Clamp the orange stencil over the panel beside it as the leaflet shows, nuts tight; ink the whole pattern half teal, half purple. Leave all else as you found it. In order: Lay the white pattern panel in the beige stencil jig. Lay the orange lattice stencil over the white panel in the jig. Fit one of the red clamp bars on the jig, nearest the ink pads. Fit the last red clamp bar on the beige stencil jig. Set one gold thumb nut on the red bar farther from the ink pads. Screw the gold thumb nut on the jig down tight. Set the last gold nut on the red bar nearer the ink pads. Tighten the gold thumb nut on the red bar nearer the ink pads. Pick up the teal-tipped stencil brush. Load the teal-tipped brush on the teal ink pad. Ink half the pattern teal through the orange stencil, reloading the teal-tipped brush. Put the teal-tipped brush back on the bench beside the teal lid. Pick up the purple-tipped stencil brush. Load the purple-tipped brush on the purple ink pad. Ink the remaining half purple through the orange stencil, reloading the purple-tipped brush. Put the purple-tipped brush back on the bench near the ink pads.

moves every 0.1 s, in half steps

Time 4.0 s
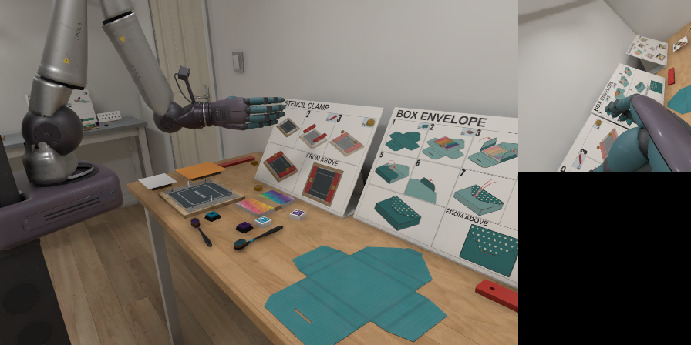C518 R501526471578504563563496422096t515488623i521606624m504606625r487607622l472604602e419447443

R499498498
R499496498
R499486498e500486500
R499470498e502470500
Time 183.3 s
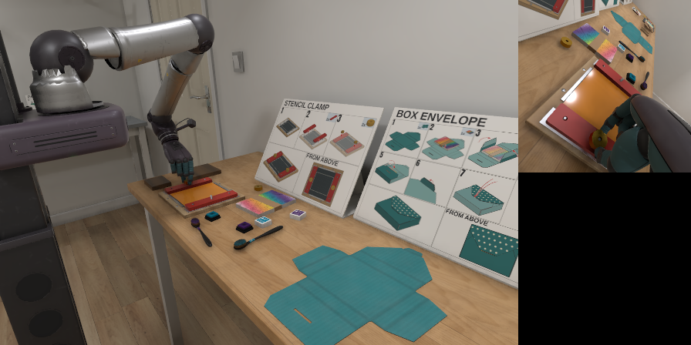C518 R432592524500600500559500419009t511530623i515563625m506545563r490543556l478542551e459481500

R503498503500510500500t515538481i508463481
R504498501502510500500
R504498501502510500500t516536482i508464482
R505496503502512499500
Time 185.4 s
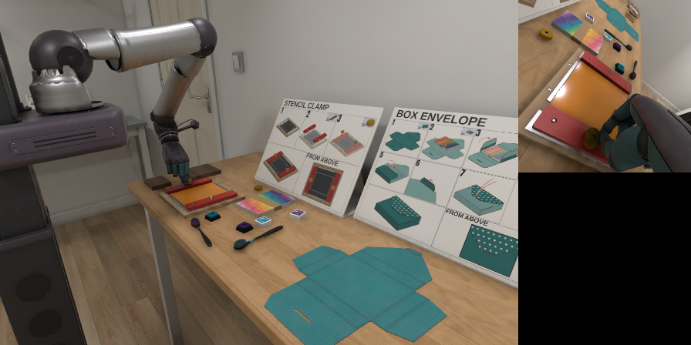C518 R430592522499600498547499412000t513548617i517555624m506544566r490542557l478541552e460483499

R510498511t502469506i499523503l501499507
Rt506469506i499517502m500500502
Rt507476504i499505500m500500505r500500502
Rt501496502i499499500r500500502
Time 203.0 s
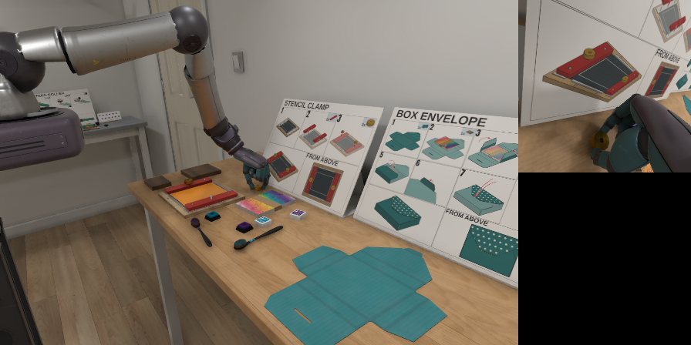C518 R491597513501600501598500480012t515527624i515564625m506544565r490541558l479541553e460481455

R497470495500498500500m500501498r499501498l500501498
R491458494500494500500
R483448487500486500500
R474444481500478500500e501448463
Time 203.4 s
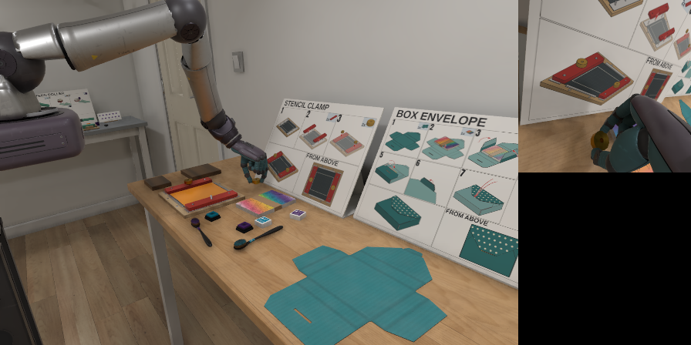C518 R490590512501600501599499485012t515527624i515564625m506545563r490542556l478541551e460476452

R462448472500468500500
R455458466500462500500
R450470463500458500500
R448480462500456500500
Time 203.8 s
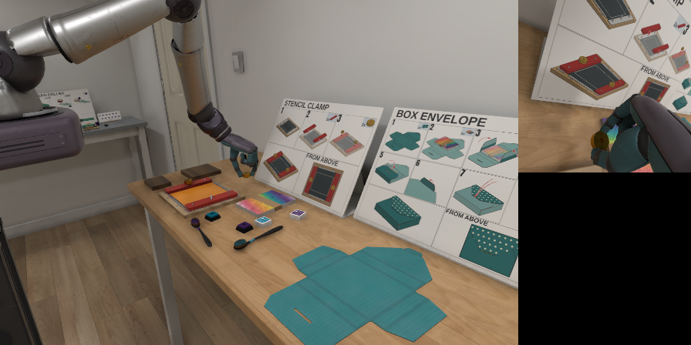C518 R482583506501600501600499508012t515527624i515564625m506545563r490542556l478541551e460466444

R446488462500456500500
R446494460500454500500e500478451
R446498460500454502500e501484449
R448500460500454502500e501488449
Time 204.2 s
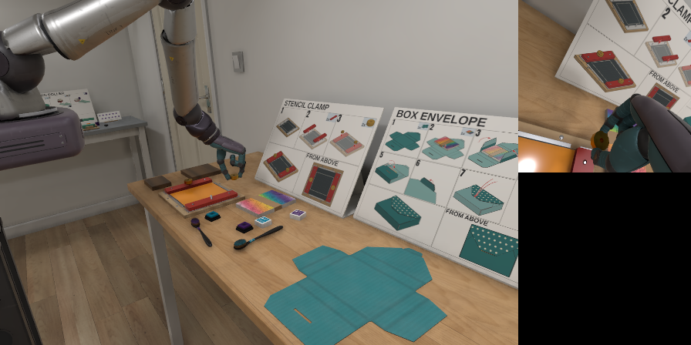C518 R473582499501600500594499535012t515527624i515564625m506545563r490542556l478541551e459461436

R446500462500456500500e501490449
R446498462500454500500e499492446
R446500462500454500500
R450500463500456500500
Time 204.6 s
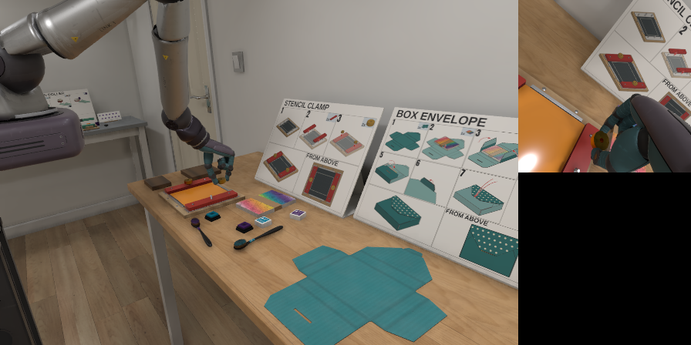C518 R464583493501600500581499559012t515527624i515564625m506545563r490542556l478541551e459459427

R453508465500460500500
R460514471500462500500
R470520480500460500500
R483518487500456500500
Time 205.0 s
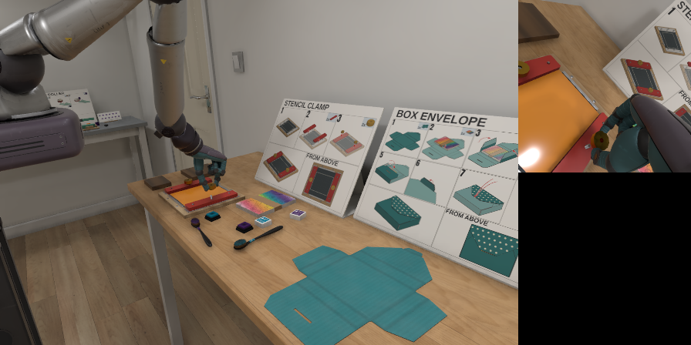C518 R457585488501600500564499577012t515527624i515564625m506545563r490542556l478541551e460460419

R491514494500454500500
R495512497500448500500
R498508500500430500500
R498504500500406500500
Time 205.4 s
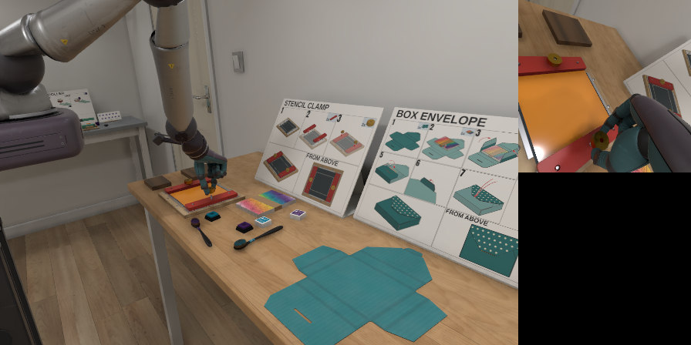C518 R457587488501600500532499595012t515527624i515564625m506545563r490542556l478541551e460462414

R500500498500388500500
R501498496500380500500e504556441
R501498494498378500500
R500498498500378500500
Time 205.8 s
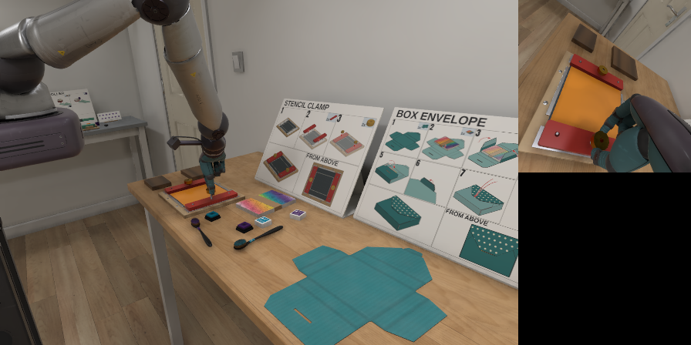C518 R457587488501600500462500592012t515527624i515564625m506545563r490542556l478541551e460470404

R498498500500378500500
R498498501500378502500
R498496501500388502500
R498496501498404501500
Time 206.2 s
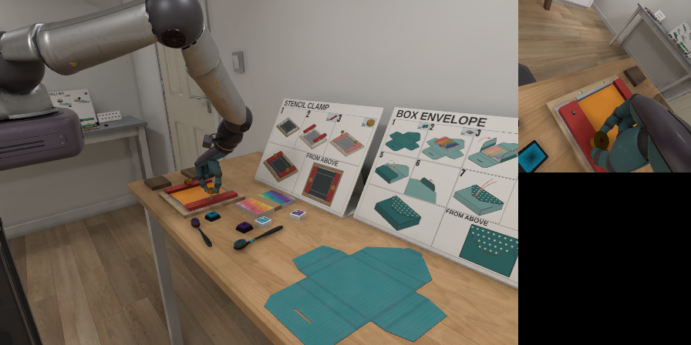C518 R457587488501600501411500545012t515527624i515564625m506545563r490542556l478541551e464479411

R498496501498428500500
R496498501498450500500
R498498500500474500500
hold
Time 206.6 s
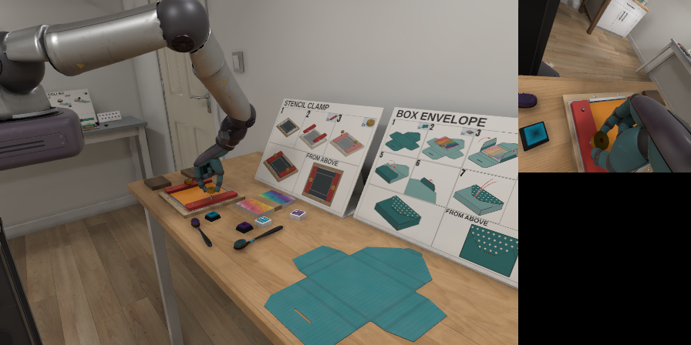C518 R457587488500600501402500518012t515527624i515564625m506545563r490542556l478541551e465481420

R498498500500498500500
hold
R498500500
hold
hold
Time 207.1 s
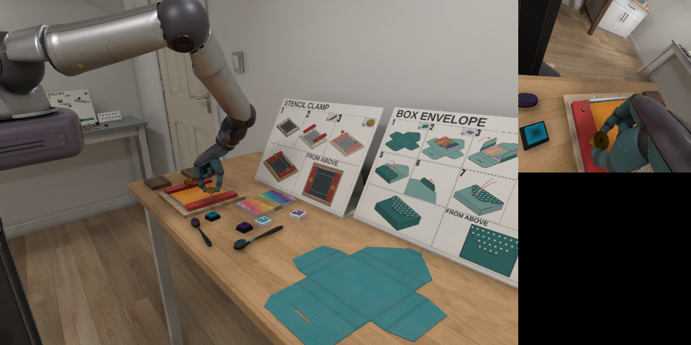C518 R457587488500600500402500518012t515527624i515564625m506545563r490542556l478541551e465481420

hold
R498500500
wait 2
R498500500
R496504499
R497506497
R497510497
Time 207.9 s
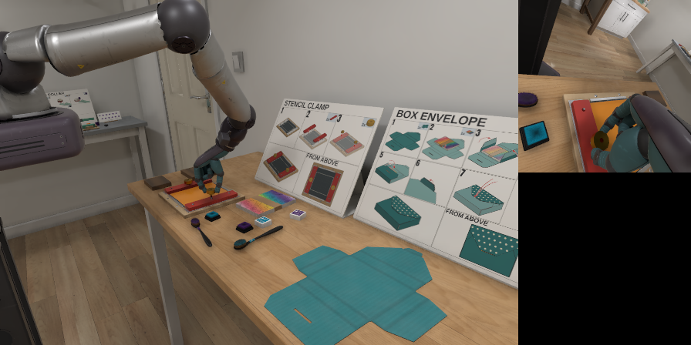C518 R457588488500600500402500518012t515527624i515564625m506545563r490542556l478541551e465482420

R499510498
R498512500
R498512500t500515495i502487496m500500499r500501500
R498498500
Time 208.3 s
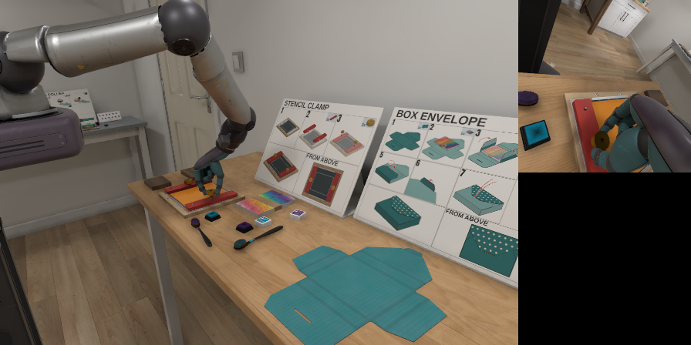C518 R457590488500600500402500518012t515527624i515564625m506545563r490542556l478541551e465483421

hold
hold
hold
Rt502515496
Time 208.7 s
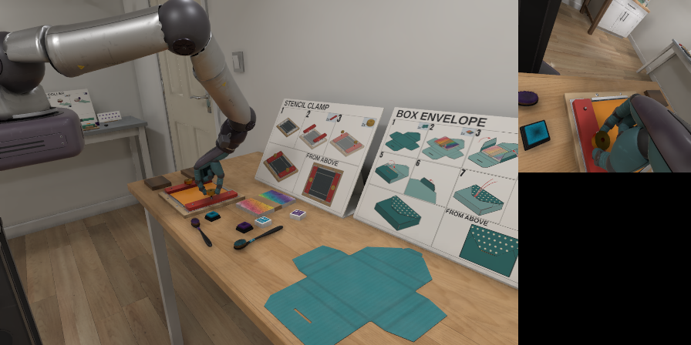C518 R457589488500600500402500518012t513528624i515564625m506545562r490543556l478541551e465482421

hold
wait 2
R498502500
hold
R498504500
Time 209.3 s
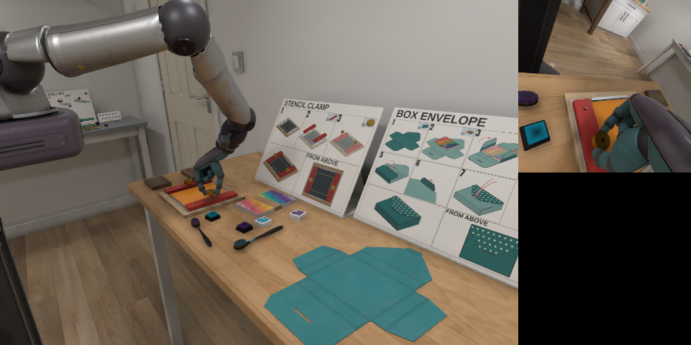C518 R457590488500600500402500518012t514528624i515564625m506545562r490543556l478541551e465483421

hold
R499502498t503515496
R500502498
hold
